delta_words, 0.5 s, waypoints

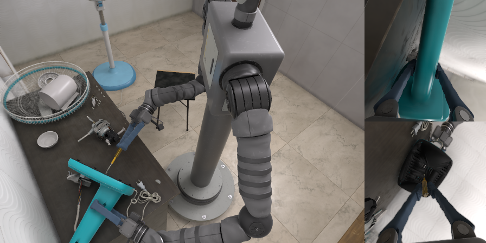R -182 790 481, -46 22 -86, 53 -71 -46, 13. L -240 858 269, -87 -4 49, -11 -95 -28, 48. Camera 1675, 5 79 61, 100 -7 0

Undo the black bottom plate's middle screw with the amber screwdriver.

R left 2 down 1 near 1 tipaway 5 ccw 5 tipleft 11 close 13 L down 2 tipaway 0 close 14
